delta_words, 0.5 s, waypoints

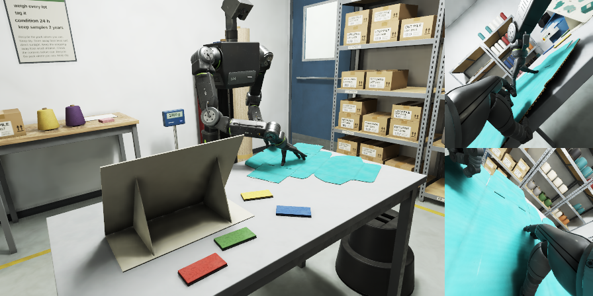R 297 482 1295, 5 100 0, 90 -4 43, 81, tips -17 -21 89, 20 109 93, -5 116 96, -14 110 92, -33 105 70. L 243 458 1454, 22 85 -48, -36 52 77, 28, tips 13 -11 91, 13 -67 91, 5 -36 62, -8 -34 56, -18 -33 50. Base. Camera 1281, -2 29 96, 100 5 0

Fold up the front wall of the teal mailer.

R left 2 down 8 tipleft 2t502502503i500502498m498489507r501500500l500500500 L right 53 up 52 near 39 tipaway 7 tipleft 3 close 1t499499499i500500500m500500500r501500500l500500500 B500500500
